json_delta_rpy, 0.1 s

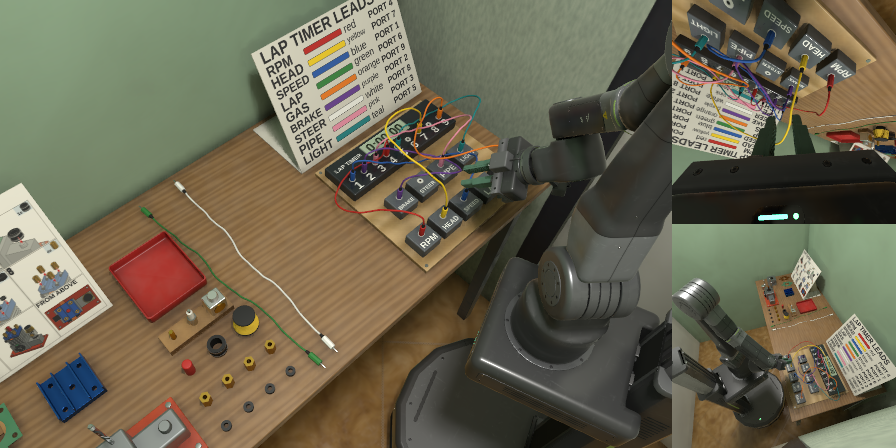R 304 -182 185, 72 -5 -69, -22 93 -30, 20. Base. Camera 235 557 1042, 24 -50 -83, -89 -45 1

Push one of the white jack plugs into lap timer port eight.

{"arm": {"position": {"x": 6.7, "y": 2.6, "z": 26.5}, "rotation": {"roll": -5.8, "pitch": -0.6, "yaw": 4.4}}}
